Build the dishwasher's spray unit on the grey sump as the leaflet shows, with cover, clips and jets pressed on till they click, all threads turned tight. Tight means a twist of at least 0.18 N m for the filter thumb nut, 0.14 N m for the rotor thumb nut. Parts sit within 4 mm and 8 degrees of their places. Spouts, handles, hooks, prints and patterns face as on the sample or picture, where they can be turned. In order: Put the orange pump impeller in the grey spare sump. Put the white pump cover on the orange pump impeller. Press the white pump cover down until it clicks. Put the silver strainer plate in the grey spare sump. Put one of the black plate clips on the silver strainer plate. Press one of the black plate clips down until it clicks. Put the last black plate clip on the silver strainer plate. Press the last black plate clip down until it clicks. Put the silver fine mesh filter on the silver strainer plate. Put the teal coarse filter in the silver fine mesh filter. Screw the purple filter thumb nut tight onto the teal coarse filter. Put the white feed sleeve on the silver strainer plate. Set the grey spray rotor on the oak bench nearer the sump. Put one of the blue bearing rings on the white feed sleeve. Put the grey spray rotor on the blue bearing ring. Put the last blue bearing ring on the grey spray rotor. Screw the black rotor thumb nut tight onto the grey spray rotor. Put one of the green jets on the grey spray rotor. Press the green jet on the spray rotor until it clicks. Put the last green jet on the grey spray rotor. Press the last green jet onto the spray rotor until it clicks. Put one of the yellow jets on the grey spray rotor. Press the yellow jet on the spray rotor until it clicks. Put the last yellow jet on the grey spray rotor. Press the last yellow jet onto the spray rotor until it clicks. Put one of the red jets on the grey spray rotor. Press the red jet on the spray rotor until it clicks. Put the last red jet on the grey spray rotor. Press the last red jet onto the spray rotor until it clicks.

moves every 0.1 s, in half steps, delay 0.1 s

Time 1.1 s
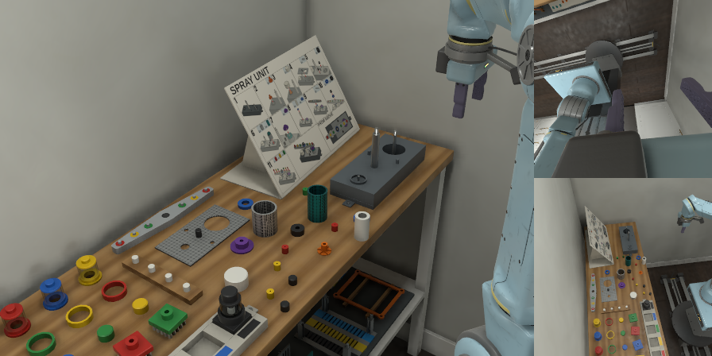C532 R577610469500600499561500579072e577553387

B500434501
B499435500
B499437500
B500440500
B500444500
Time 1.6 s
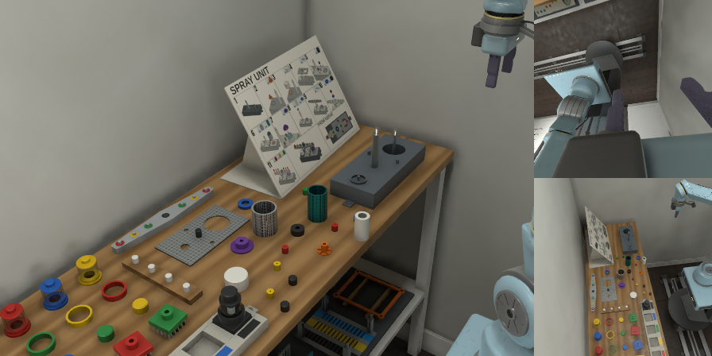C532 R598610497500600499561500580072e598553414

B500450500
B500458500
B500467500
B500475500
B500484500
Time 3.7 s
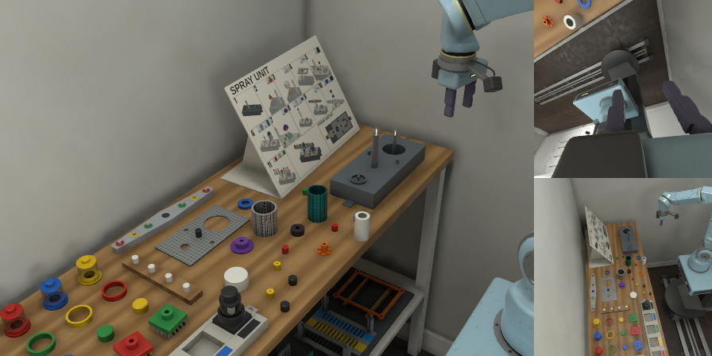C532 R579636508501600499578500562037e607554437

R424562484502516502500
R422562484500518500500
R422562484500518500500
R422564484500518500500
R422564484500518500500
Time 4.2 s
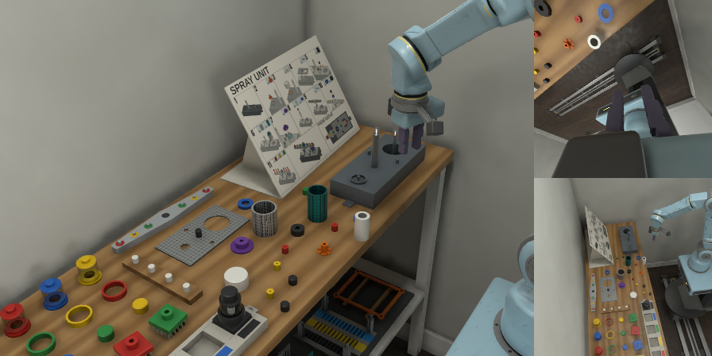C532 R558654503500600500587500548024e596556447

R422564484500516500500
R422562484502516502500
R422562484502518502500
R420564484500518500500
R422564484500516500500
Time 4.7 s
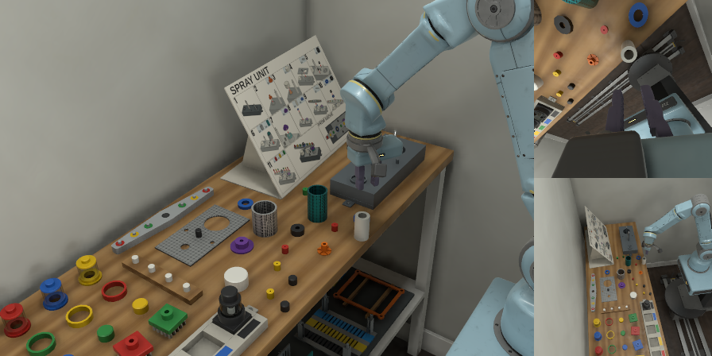C532 R536671499500600500594500534024e579563456

R426564485500516500500
R429568485500518500500
R445574490500512502500
R465576494502506502500
R484558497
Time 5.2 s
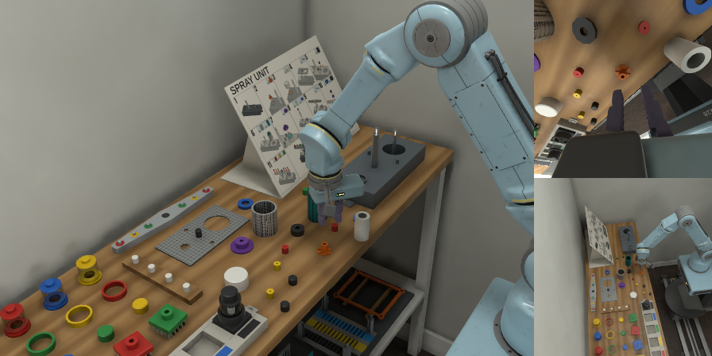C532 R520691495500600500598500522024e560575463

R494534499
R500516500
R500510500
hold
R502502500
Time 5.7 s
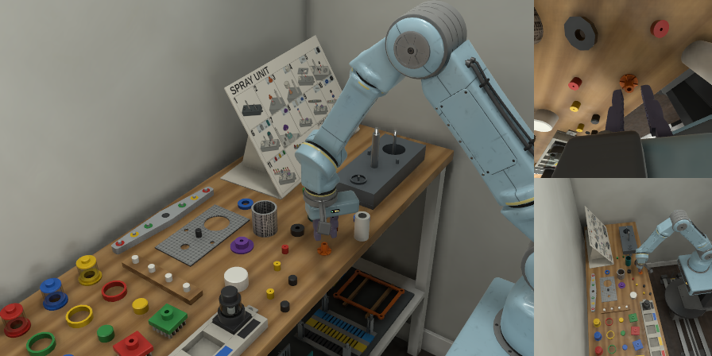C532 R519696495500600500598500522024e557578465

hold
hold
hold
R499512494
R500522490
R499526492
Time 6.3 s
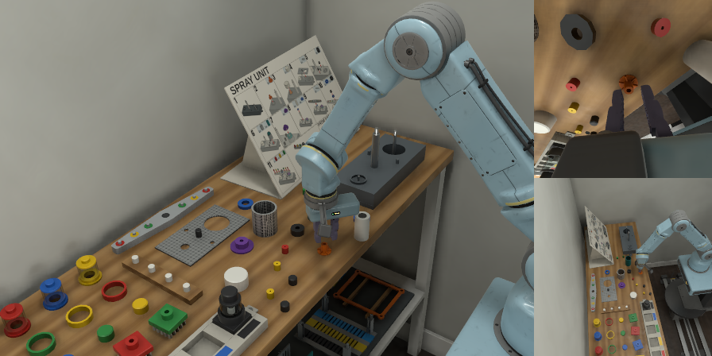C532 R520699494500600500598500522024e556579465

R500522498
R500514500
hold
R500500500
R500500500500500500488
hold
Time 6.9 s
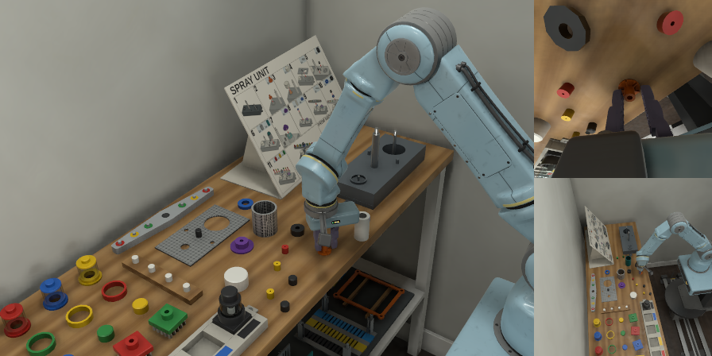C532 R519702494500600500598500522023e554581466

hold
hold
R500500500500500500496
hold
hold
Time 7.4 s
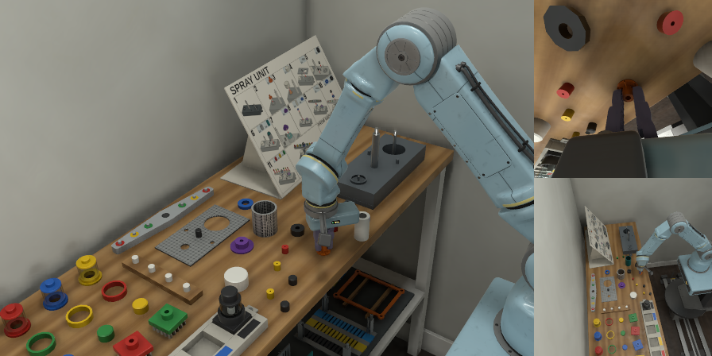C532 R520702493500600500598500522013e554581466

hold
R505480507
R511460520
R524460549
R537468576
R545474589
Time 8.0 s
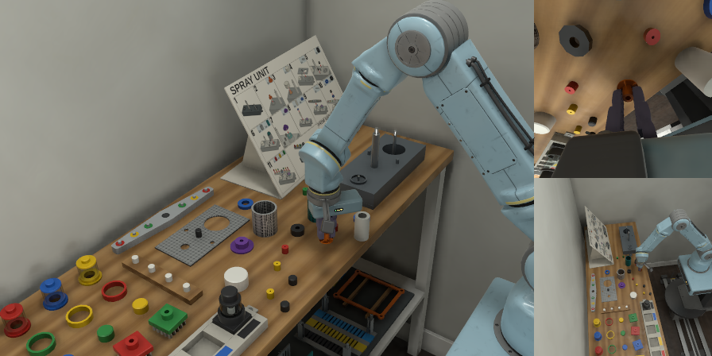C532 R523695501500600500598500522013e561577469

R545474591
R545476591
R545476589
R545474589
R543474589
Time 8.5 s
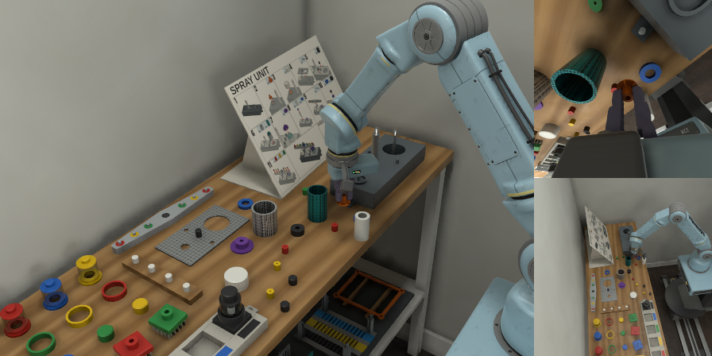C532 R535688526499600500598501522013e571578480

R542476585502500498500
R537480578
R525494551
R514506527
R505508509
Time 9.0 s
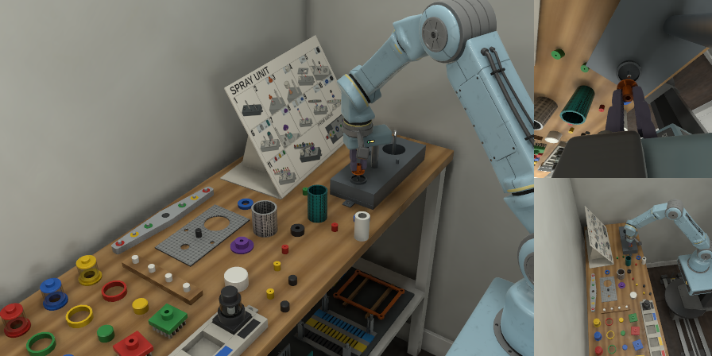C532 R545684545500600501598500522013e575582487

R500506502
R500504500
hold
hold
hold
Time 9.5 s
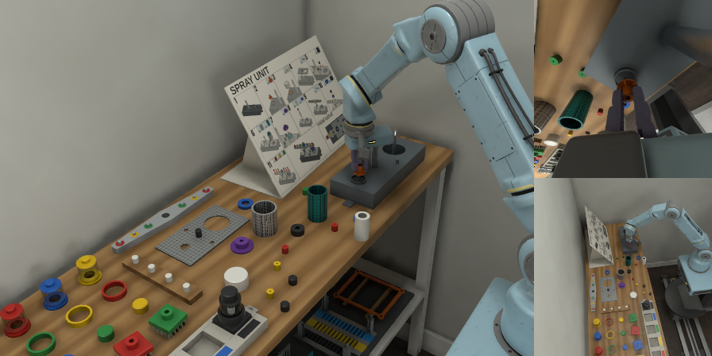C532 R545685545500600501598500522013e575582488

hold
R498510500498500500500
R496518499496500501500
R498520502
R500518502
R500518500
R500516500500500500507
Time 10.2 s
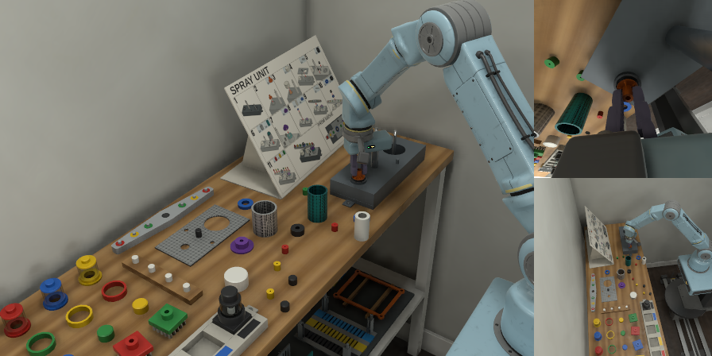C532 R545690545499600499598501522013e574585490

R500508500
hold
hold
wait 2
R500500500500500500510
R500500500500500500507
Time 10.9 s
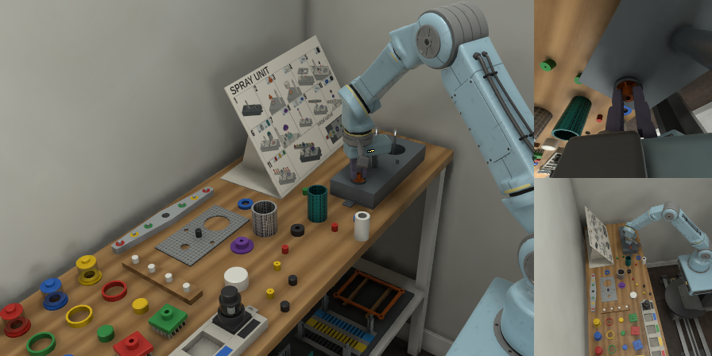C532 R545691545499600499598501522014e574586491

hold
hold
R498492500
R496474499
R491456492
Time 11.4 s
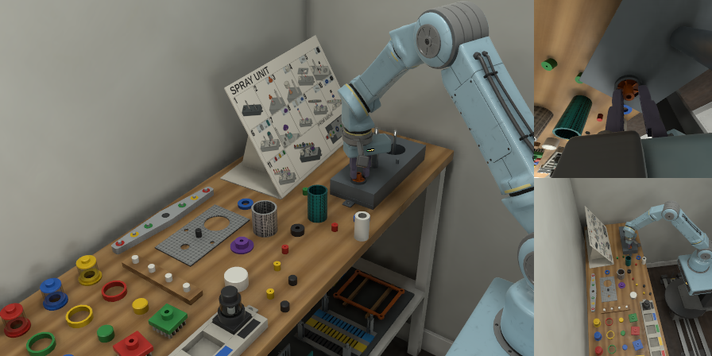C532 R544689545499600499598501522020e574585490

R484444485500502500500
R467452468500504500500
R445478445500506500500
R427498428500508500539
R424506424500510500500
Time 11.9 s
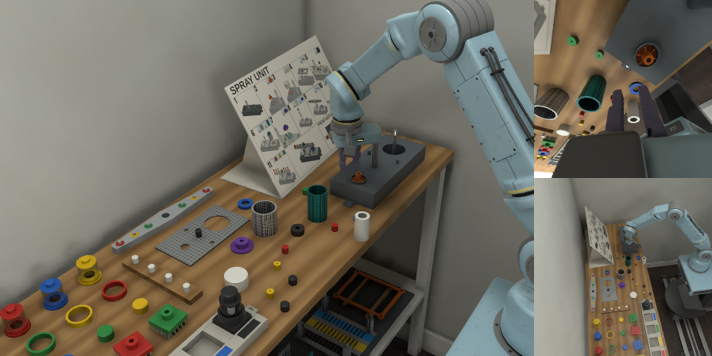C532 R533680534500600499598501517021e570579480

R424506425500510500500
R424508425500508500500
R422510423500508500500
R424508424500508500500
R424508425500508500500
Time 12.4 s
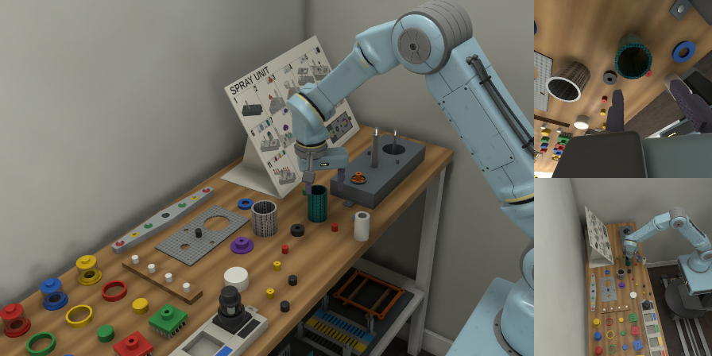C532 R512682513500600500600500509059e558579469

R424508425500510500500
R424508426500510500500
R424508424500508500500
R424508424500508502500
R424506425500508502500
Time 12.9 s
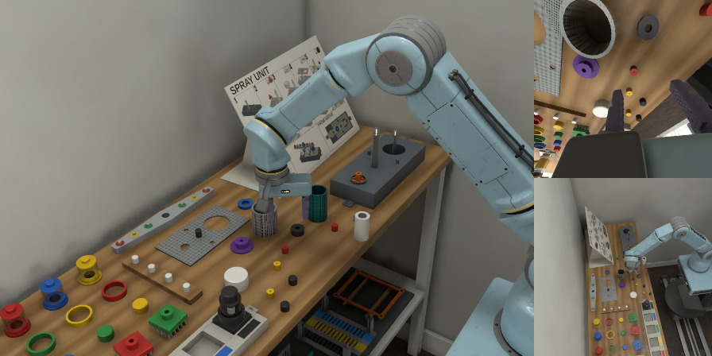C532 R491684493500600500600500500059e547583457

R422506425500508500500
R422508425500508500500
R429516430500508500500
R438530438500508500500
R455536455
